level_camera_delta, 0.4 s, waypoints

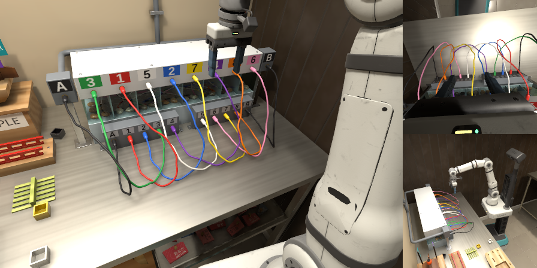R 85 277 599, 0 100 0, -90 0 -43, 69. Base. Camera 615, 5 65 75, 100 -7 0

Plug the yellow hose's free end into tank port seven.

done
